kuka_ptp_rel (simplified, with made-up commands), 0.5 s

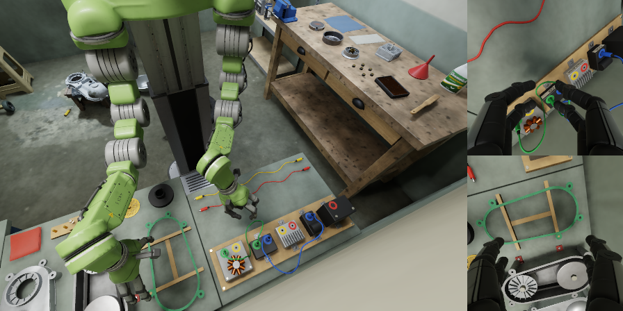R joints 13 23 54 42 119 154 117, 611 -301 160, 7 5 -100, 97 -23 6, 126, tips 18 -74 147, 18 74 147, -18 74 147, -18 -74 147. L joints -30 -1 69 46 21 -130 -57, 567 44 121, 33 29 -90, 50 75 43, 30, tips 18 23 147, 18 -23 146, -18 -23 147, -18 23 147. Torso joints 688. Base. Camera 763 -110 830, -50 24 -83, 40 92 3

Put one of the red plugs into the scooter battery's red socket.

R: PTP_REL {A1 0.02, A2 0.05, A3 -0.08, A4 0.00, A5 0.04, A6 -0.04, A7 0.02}
L: PTP_REL {A1 7.60, A2 -12.38, A3 2.56, A4 9.27, A5 -7.96, A6 -5.90, A7 -25.53}
